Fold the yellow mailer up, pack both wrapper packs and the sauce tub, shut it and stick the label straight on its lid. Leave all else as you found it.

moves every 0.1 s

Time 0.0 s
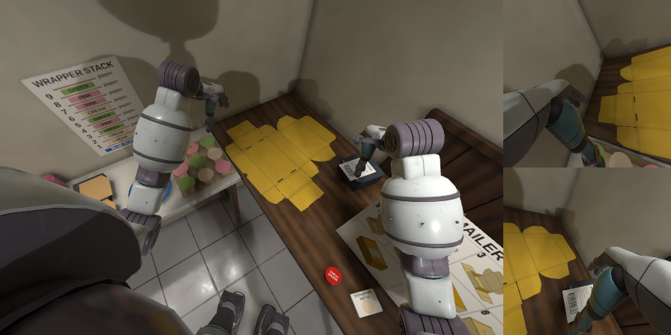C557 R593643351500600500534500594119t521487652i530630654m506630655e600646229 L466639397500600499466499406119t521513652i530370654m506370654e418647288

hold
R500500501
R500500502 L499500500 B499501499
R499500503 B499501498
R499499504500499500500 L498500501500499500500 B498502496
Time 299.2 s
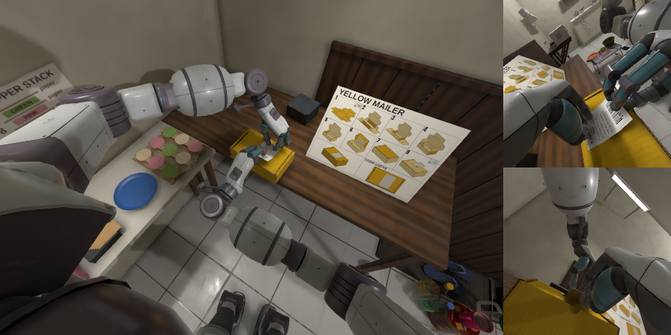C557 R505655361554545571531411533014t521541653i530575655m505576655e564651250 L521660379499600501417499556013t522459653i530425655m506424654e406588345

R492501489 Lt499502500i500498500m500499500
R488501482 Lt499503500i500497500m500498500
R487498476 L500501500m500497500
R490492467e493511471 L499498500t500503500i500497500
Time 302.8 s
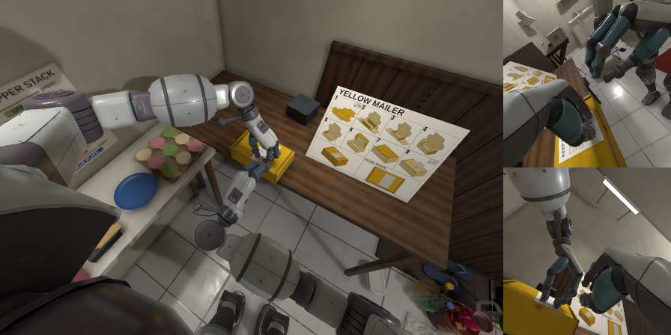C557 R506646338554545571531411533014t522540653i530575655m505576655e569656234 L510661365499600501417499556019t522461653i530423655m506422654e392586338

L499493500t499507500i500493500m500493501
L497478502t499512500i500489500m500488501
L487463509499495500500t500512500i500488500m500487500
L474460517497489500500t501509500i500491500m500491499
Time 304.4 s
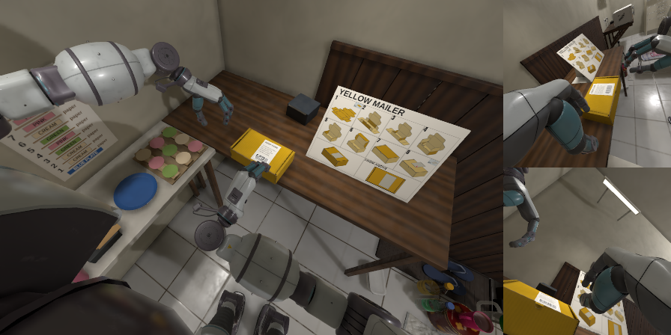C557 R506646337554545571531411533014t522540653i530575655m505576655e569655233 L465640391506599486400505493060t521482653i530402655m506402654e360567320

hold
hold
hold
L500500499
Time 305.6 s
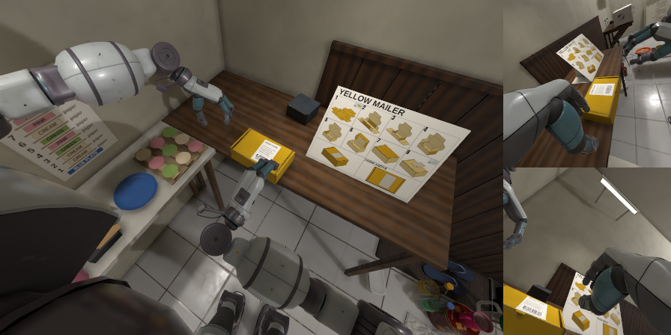C557 R512638333554546571532411533028t521534653i530582655m505582655e573656229 L465640391506599486400505493060t521482653i530402655m506402654e360567320

R514483489t500489500i500511500m500511500
Rt500489500i500511500m500511500
Rt500489500i500511500m500511500
Ri500507500
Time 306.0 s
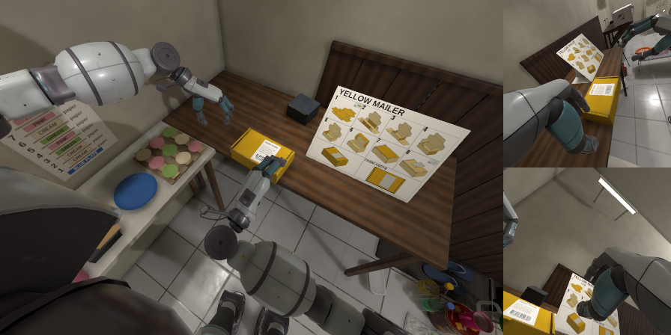C557 R515635331554545571532411533055t521521653i530596655m505596655e575656224 L465640391506599486400505493060t521482653i530402655m506402654e361567320

hold
hold
hold
R500500498
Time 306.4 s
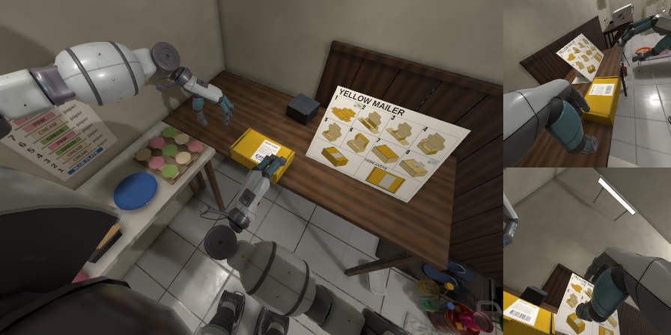C557 R515635331554545571531411533059t521518653i530598655m505598655e575656225 L465640391506599486400505493060t521482653i530402655m506402654e361567320

hold
hold
hold
hold
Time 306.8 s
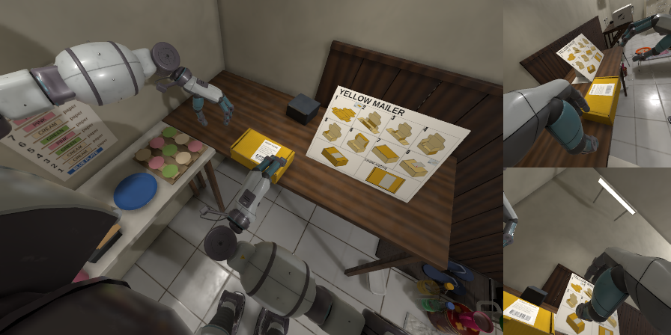C557 R515635330554545571531411533059t521518653i530598655m505598655e575656224 L465640391506599486400505493060t521482653i530402655m506402654e361567320

hold
hold
hold
hold
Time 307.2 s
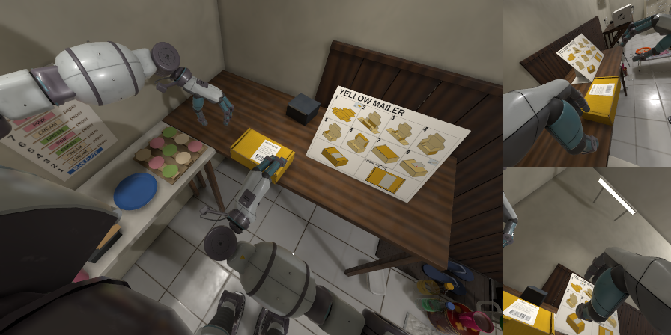C557 R515635330554545571531411533059t521518653i530598655m505598655e575656224 L465640391506599486400505493060t521482653i530402655m506402654e361567320

done
